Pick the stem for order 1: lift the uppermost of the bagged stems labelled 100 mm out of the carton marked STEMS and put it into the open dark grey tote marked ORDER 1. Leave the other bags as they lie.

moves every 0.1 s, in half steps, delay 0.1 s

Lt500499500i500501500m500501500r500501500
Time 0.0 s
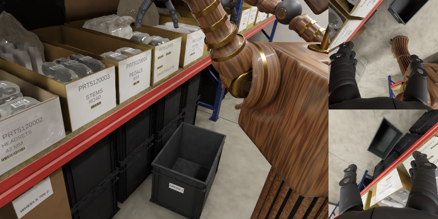C531 R580565578500600500403500478126t500425645i523574647m500574647r477574647e628536513 L495552489500600500598500522126t500576645i523426647m500426647r477426647e509502405

L486510501498496501500t500491500i500509500m500509500r500509500
L460528503497490502500t500488500i500512500m500512500r500512500
R500500500 L435546507494484502500t500489500i500511500m500511500r500511500
L419556506494478502500t500491500i500511500m500511500r500511500
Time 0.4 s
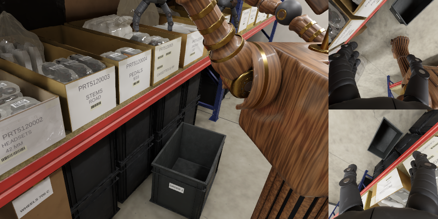C531 R581565578500600500403500478126t500425645i523574647m500574647r477574647e628537514 L487558490499600497596502529110t500565645i523438647m500438647r477438647e503507407

L412560507494478502500t500493500i500511500m500511500r500511500
L411558505494478505500t500494500i500511500m500511500r500511500
L412552504494476505500t500494500i500511500m500511500r500511500
L411546502495476504500t500493499i500511500m500511500r500511500
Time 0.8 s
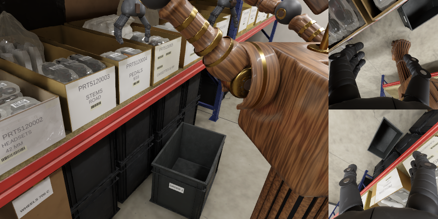C531 R580565578500600500403500478126t500425645i523574647m500574647r477574647e628536513 L467571491499600492589505546090t500558646i523450647m500450647r477450647e492517413

L406540501498476501500t500492499i500511500m500511500r500511500
L400536498497474500500t500491500i500511500m500511500r500511500
L398530495500474500500t500490500i500505500m500505500r500505500
L397522493503474500500t500490500i500505500m500505500r500505500
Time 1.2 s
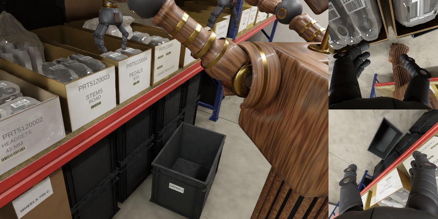C531 R580565578500600500403500478126t500425645i523574647m500574647r477574647e629536513 L445579491501600491578505562069t500549645i523462647m500462647r477462647e487524421

L397516490503474500500t500490500
L398512487503474500500t500495500i500501500m500501500r500501500
L404508485505476504500t500492499i500506499m500506499r500506499
L414508485506476505500t500497500i500501500m500501500r500501500
